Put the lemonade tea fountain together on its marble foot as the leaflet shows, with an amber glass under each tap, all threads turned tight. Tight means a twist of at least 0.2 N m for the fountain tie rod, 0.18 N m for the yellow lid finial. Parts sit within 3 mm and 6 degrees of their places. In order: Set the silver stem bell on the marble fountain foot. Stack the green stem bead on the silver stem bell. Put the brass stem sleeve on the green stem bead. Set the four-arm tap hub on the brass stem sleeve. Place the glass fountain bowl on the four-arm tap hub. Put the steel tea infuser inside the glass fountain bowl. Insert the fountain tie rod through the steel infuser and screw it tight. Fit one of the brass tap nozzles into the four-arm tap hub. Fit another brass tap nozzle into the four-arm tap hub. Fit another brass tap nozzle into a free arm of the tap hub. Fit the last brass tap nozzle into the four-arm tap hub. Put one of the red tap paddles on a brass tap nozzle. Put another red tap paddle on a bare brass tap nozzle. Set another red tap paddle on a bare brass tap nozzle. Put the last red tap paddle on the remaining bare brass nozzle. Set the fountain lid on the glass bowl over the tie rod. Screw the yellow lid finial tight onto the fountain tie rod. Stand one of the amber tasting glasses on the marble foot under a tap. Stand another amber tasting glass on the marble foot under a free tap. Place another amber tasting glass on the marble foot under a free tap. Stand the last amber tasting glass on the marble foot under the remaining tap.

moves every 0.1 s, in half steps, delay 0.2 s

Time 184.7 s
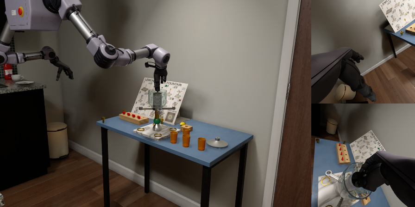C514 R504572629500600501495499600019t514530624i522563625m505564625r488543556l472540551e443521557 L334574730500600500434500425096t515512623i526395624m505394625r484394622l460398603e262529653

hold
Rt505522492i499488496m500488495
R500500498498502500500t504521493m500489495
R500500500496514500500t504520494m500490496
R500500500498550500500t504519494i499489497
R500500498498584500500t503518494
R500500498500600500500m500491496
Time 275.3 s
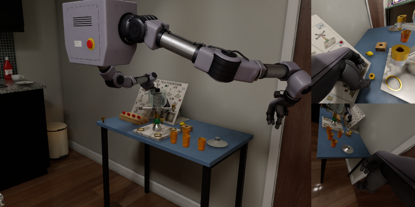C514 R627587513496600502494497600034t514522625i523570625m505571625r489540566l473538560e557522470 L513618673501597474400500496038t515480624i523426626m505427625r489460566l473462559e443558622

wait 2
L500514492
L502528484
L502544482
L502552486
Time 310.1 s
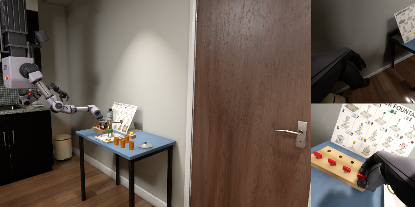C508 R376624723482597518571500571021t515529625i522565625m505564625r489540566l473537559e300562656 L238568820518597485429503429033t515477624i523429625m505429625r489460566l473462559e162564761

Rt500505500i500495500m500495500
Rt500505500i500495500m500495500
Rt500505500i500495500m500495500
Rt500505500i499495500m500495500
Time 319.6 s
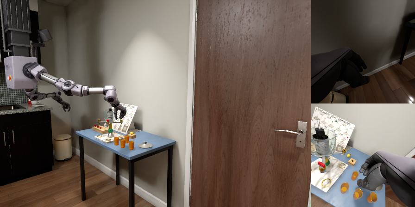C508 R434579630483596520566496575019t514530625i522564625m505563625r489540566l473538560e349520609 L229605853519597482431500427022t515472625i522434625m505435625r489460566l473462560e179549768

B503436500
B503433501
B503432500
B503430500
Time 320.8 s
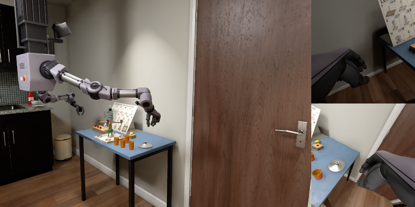C508 R504579573483596520566496575019t514530625i522564625m505563625r489540566l473538560e422520549 L298605795519597482432500427022t515472625i522434625m505435625r489460566l473462560e251549707

B504430501
B503433500
B502435500
B502439500
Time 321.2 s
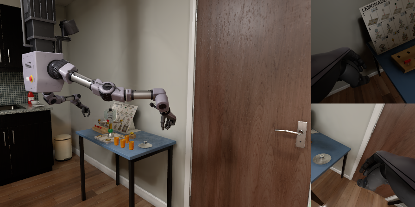C508 R524578557483596520566496575019t514530625i522564625m505563625r489540566l473538560e439520535 L318605778519597482432500427022t515472625i522434625m505435625r489460566l473462560e268549693

B503445500
B503449500
B502453501
B502459501
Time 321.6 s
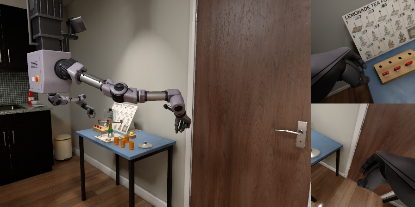C508 R544578540483596520566496575019t514530625i522564625m505563625r489540566l473538560e459520519 L337605762519597482432500427022t515472625i522434625m505435625r489460566l473462560e287549677

B502465500
B501471500
B501477500
B501483500
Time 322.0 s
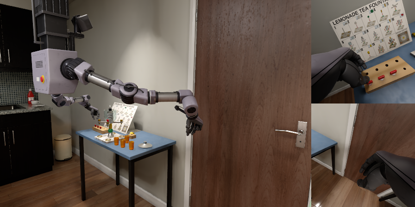C508 R558578529483596520566496575019t514530625i522564625m505563625r489540566l473538560e473520508 L351605750519597482432500427022t515472625i522434625m505435625r489460566l473462560e301549665

B501489500
hold
hold
hold
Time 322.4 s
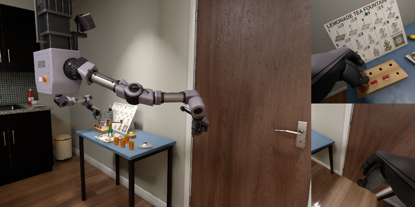C508 R564578524483596520566496575019t514530625i522564625m505563625r489540566l473538560e479520503 L357605745519597482432500427022t515472625i522434625m505435625r489460566l473462560e307549660

hold
hold
hold
hold
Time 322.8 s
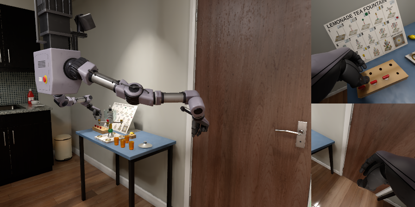C508 R564578524483596520566496575019t514530625i522564625m505563625r489540566l473538560e479520503 L357605746519597482432500427022t515472625i522434625m505435625r489460566l473462560e307549660

hold
L500522494500502500500
L502546490500504500500
L502568484500506500500
L504572484
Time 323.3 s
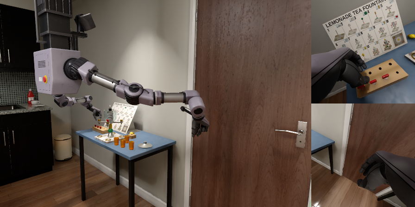C508 R564579524483596520566496575019t514530625i522564625m505563625r489540566l473538560e479520503 L357608745519597482431500428022t515472625i522434625m505435625r489460566l473462560e308549660

L500568490500504500500
L500554496
L500528502
hold
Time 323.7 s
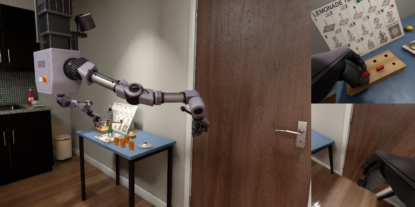C508 R564578524483596520566496575019t514530625i522564625m505563625r489540566l473538560e479520503 L357622742518596481429500430022t515472625i522434625m505435625r489460566l473462560e313550660

hold
hold
L500500500t500497500i500501501m500501501
Lt500494500i500504501m500504501
Li500505500
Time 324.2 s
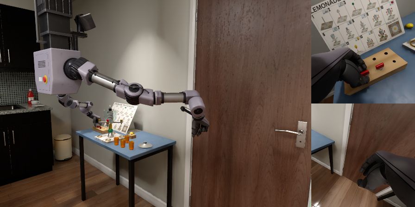C508 R564579524483596520566496575019t514530625i522564625m505563625r489540566l473538560e479520503 L357624742518597481429500430022t515472625i522434625m505435625r489460566l473462560e316549662

Lt500494500i499507500m500506500
Lt500495500i499507500m500506500
Lt500495500i499506500m500506500
Lt500495499i499508499m500506499
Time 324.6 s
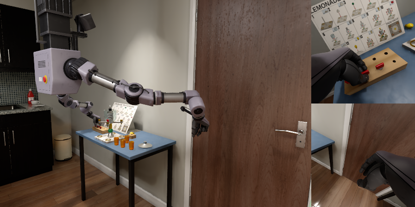C508 R564578524483596520566496575019t514530625i522564625m505563625r489540566l473538560e479520503 L357624742518597481429500430010t515465625i522440626m505440626r489460566l473462560e316549662

Lt500499499i500503499m500504499
Lt501492497i500505498m500504498r500500499l500500499
Lt502485495i499507497m500505497r500500497l500500497
L500498500t502480493i499509497m500507496
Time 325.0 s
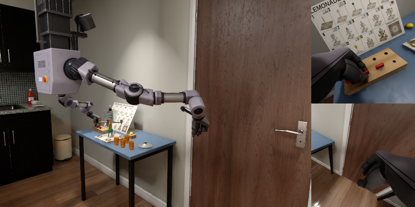C508 R564578524483596520566496575019t514530625i522564625m505563625r489540566l473538560e479520503 L357624742518597481429500430004t515464625i521445626m505445626r489460566l473462560e316549662

L500482498r500500497
L500464498i499510496m500508496r500500497l500500498
L504444496t502483494r500500497l500500498
L510434492r500500497l500500498
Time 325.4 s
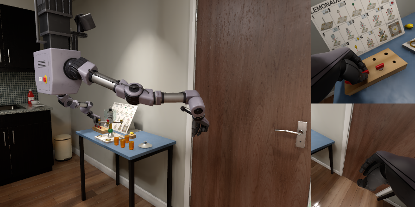C508 R564578524483596520566496575019t514530625i522564625m505563625r489540566l473538560e479520503 L358622742518597481429500430002t515461624i521444626m505445625r489460563l473462557e313550660

L524432482r500500497l500500498
L538440468
L556454454500498498500r500499497l500499498
L568462446
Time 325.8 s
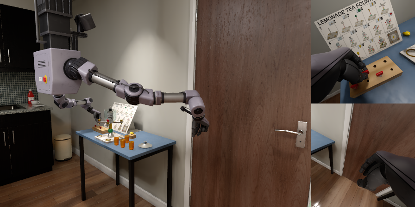C508 R564579524483596520566496575019t514530625i522564625m505563625r489540566l473538560e479520503 L361608739518597482429500430002t515462624i521445626m505445625r489460559l473462554e307553656

L570470443502500498500
L568474446r500499499l500499498
L550482458
L536486472
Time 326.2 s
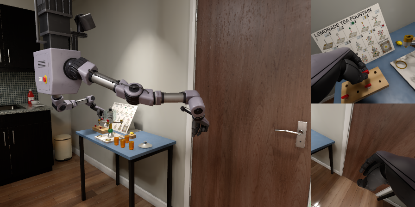C508 R564578524483596520566496575019t514530625i522564625m505563625r489540566l473538560e479520503 L373601730519597483429501429002t515462624i521445626m505445625r488459557l473461553e308558650

L516494488r500499499l500499499
L506498496
hold
hold
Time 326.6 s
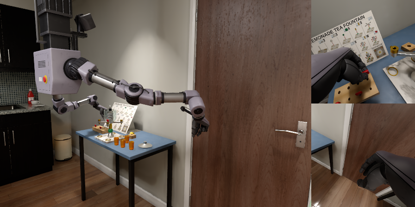C508 R564578524483596520566496575019t514530625i522564625m505563625r489540566l473538560e479520503 L381598723519597483429501429002t515462624i521445626m505445625r488458556l472461551e312561646

B500504500
B499513500
B498521500
B497519500
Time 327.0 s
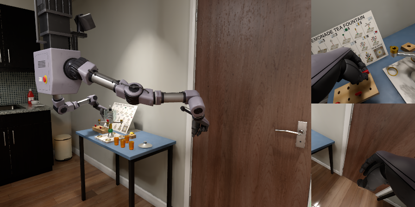C508 R563578525483596520566496575019t514530625i522564625m505563625r489540566l473538560e479520503 L380598723519597483429501429002t515462624i521445626m505445625r488457556l472460551e312561646

hold
hold
hold
hold
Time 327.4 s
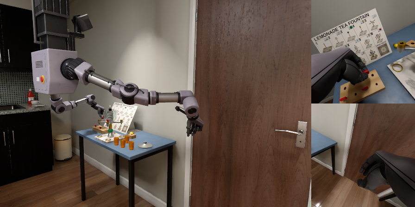C508 R557579529483596520566496575019t514530625i522564625m505563625r489540566l473538560e473520507 L374598727519597483429501429002t515462624i521445626m505445625r488457556l472460551e306561650

hold
hold
hold
hold
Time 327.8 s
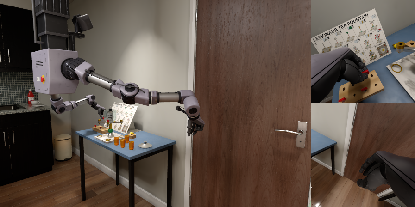C508 R558578528483596520566496575019t514530625i522564625m505563625r489540566l473538560e473520507 L375598727519597483429501429002t515462624i521445626m505445625r488457556l472460551e307561650

L512490492
L528478480
L546466468500502500500
L560454458
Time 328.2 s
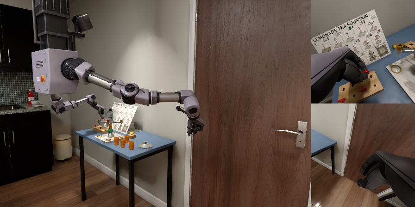C508 R558579528483596520566496575019t514530625i522564625m505563625r489540566l473538560e473520507 L376597726519597483429501429002t515462624i521445626m505445625r488457556l472460551e307561649

L568448452500502498500
L570446449500502498500
L566450452
L566452454500502500500
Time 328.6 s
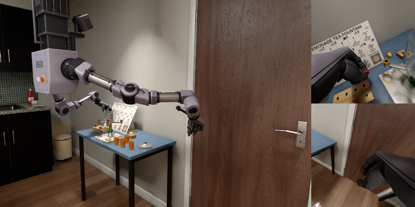C508 R558578528483596520566496575019t514530625i522564625m505563625r489540566l473538560e473520507 L389588717520597483428502430002t515462624i521445626m505445625r488457556l472460551e316564645

L558470460
L546490468500502500500
L528508480
L512520490
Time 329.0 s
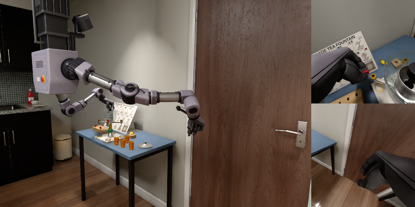C508 R558578528483596520566496575019t514530625i522564625m505563625r489540566l473538560e473520507 L401579708520597483428503431002t515462624i521445626m505445625r488457555l472460551e331565639

L504516496
L500508500
hold
hold
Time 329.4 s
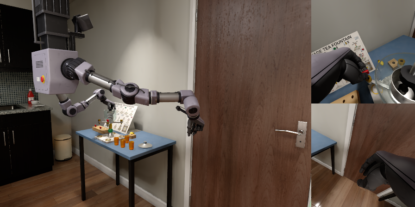C508 R558579528483596520566496575019t514530625i522564625m505563625r489540566l473538560e473520507 L404582705520597483427502431002t515462624i521445626m505445625r488457555l472460551e336566635

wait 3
L500502500
L500508500500496500500
L498512500500494500500
L498512500498494500500
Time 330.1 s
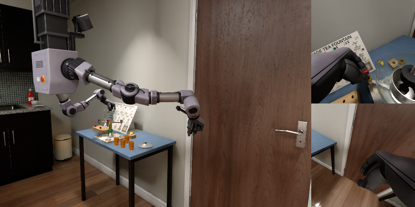C508 R558578528483596520566496575019t514530625i522564625m505563625r489540566l473538560e473520507 L404583706520597483428502431002t515462624i521445626m505445625r488457555l472460551e335566635

L500510500
L500510500
L500512500
L500512500
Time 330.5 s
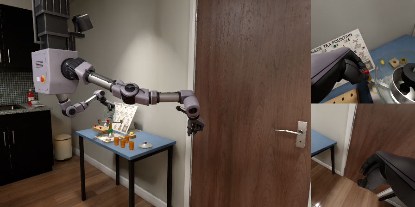C508 R558578528483596520566496575019t514530625i522564625m505563625r489540566l473538560e473520507 L404585706520596483430502429002t515462624i521445626m505445625r488457555l472460551e335566634

L500512500
L500512500
L500512500
hold
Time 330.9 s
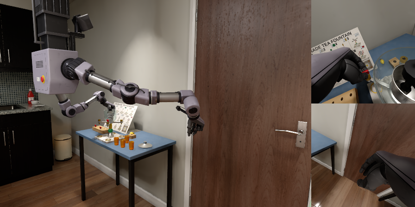C508 R558578528483596520566496575019t514530625i522564625m505563625r489540566l473538560e473520507 L404587706520596483430502429002t515462624i521445626m505445625r488457555l472460551e335567633

hold
hold
Lt502491497i500505498m500504498
Lt500501500i500501500m500501500
Li500499500m500499500
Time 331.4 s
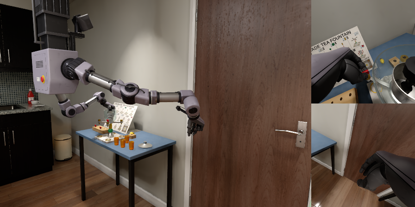C508 R558578528483596520566496575019t514530625i522564625m505563625r489540566l473538560e473520507 L404589706520596483430502429002t515462624i521445626m505445625r488457555l472460551e334567633

hold
Lt500500499i500499500m500499500
Lt500501500i500499500m500498500
Lt500505500i501495500m500495500r500500501
L500498500t500509500i501491499m500491499r500502505l500501504
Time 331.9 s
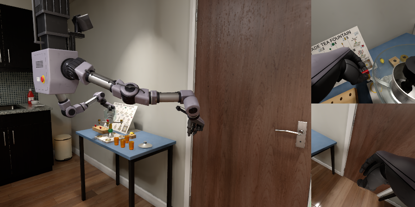C508 R558579528483596520566496575019t514530625i522564625m505563625r489540566l473538560e473520507 L404589706520596483430502429006t515464624i521443626m505443626r488457555l472460551e334567633

L496482502t500507500m500492500r500501505l501503505
L490464508m500495500r500501505l501502506
L482454518i500499500r500501506l500501505
L474454524l500500504
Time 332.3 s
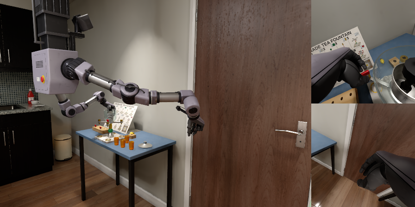C508 R558578528483596520566496575019t514530625i522564625m505563625r489540566l473538560e473520507 L403585706520596483430502429022t515472624i522434625m505435625r488459560l473462555e334566634

L466468532r500501504
L458494538
L450528546
L444552552
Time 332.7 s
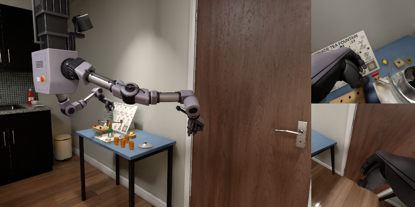C508 R558578528483596520566496575019t514530625i522564625m505563625r489540566l473538560e473520507 L398579712520596483430502429023t515472624i522435625m505434625r489460565l473462559e330565640

L442568554
L440574558500500500500
L442572556
L442572556500500502500
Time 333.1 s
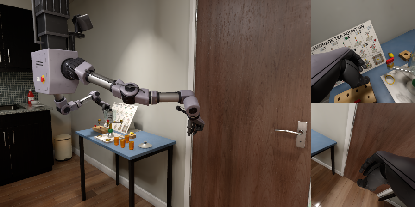C508 R558578528483596520566496575019t514530625i522564625m505563625r489540566l473538560e473520507 L386590723520596482430501429023t515472624i522435625m505434625r489460566l473462559e318563647

L442572556
L442570556
L442568554
L446566550502500502500
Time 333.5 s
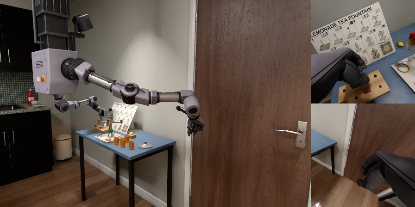C508 R558578528483596520566496575019t514530625i522564625m505563625r489540566l473538560e473520507 L374606735519596481429500429023t515472624i522435625m505434625r489460566l473462559e312559654

L458554540
L472534526
L486518512
hold
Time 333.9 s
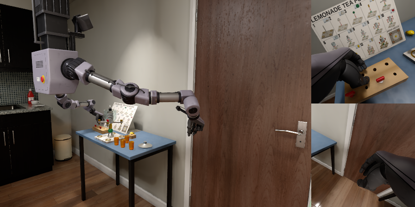C508 R558578528483596520566496575019t514530625i522564625m505563625r489540566l473538560e473520507 L364618744519597482429500429023t515472624i522435625m505434625r489460566l473462559e313553661

hold
L502500500
hold
hold
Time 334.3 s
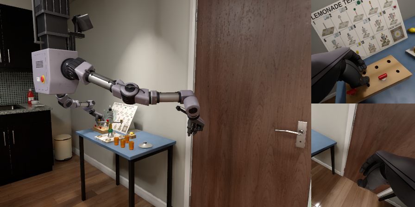C508 R558578528483596520566496575019t514530625i522564625m505563625r489540566l473538560e473520507 L363619745518597482429500429023t515472624i522435625m505434625r489460566l473462559e314552663

hold
L502486492
L506472480
L506466470500502500500
L508470466
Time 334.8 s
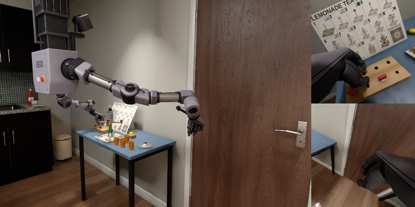C508 R558578528483596520566496575019t514530625i522564625m505563625r489540566l473538560e473520507 L363616744518597482429500429023t515472624i522435625m505434625r489460566l473462559e312554661

L510488466
L510512466
L510536470
L508550476
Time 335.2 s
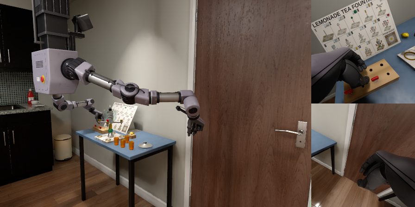C508 R558579528483596520566496575019t514530625i522564625m505563625r489540566l473538560e473520507 L365613737518597482429501430023t515472624i522435625m505434625r489460566l473462559e307557656

L504548488
L502540494
L500522500
hold
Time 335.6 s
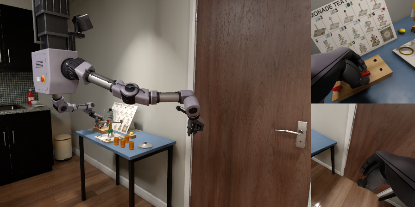C508 R558578528483596520566496575019t514530625i522564625m505563625r489540566l473538560e473520507 L366622733518597482429500430023t515472624i522435625m505434625r489460566l473462559e309559653

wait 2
Lt500498500i500501500m500502500
Lt500495500i500504500m500505500
hold
Lt500495500i500504500m500505500
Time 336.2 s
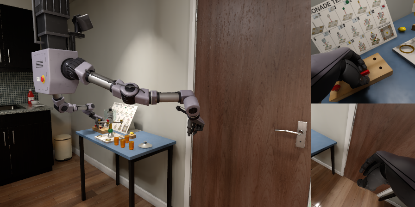C508 R558578528483596520566496575019t514530625i522564625m505563625r489540566l473538560e473520507 L366624733518597482429500430022t515472624i522435625m505434625r489460566l473462559e310559653

Lt500496500i500504500m500505500
Lt500496500i500504500m500505500
Lt500496500i500504500m500505500
Lt500495500i500505500m500505500
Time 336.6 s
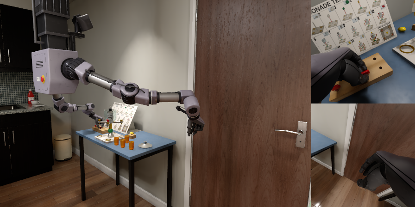C508 R558578528483596520566496575019t514530625i522564625m505563625r489540566l473538560e473520507 L366624733518597482429500430011t515466624i522440625m505441625r489460566l473462559e310560653

Lt500495500i500505500m500505500
Lt500498499i500501499m500501499
Lt501492497i500503499m500503498r500500499l500500499
Lt502485494i500505497m500506496r500500497l500500497
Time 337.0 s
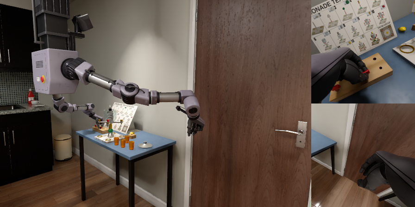C508 R558578528483596520566496575019t514530625i522564625m505563625r489540566l473538560e473520507 L366624733518597482429501430004t515464625i521444626m505446626r489460566l473462559e310559653

L500498500t502482493i499508497m500508496
L500482500r500500497
L500462498i499509497m500509496r500500497l500500498
L502450488l500500498
